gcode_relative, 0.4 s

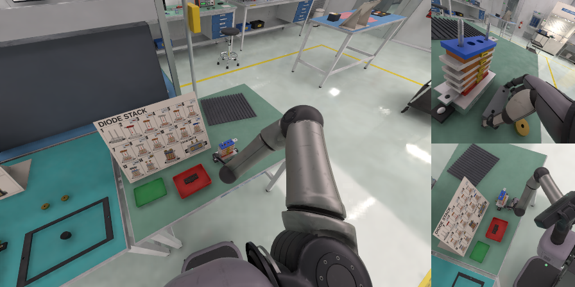R 463 -225 13, 46 9 -88, 20 -98 0, 49, tips 13 -3 105, 13 80 105, 5 37 57, -8 34 51. Base. Head -18 52. Camera 122 -25 674, 58 -19 -79, -31 -95 0

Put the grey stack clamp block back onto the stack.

G91 G1 X0.3 Y-0.6 Z3.3 A0.0 B0.0 C0.0 S34.3
M100 (middle) 0.0 0.1 -3.1
M100 (ring) 0.0 0.5 -2.6
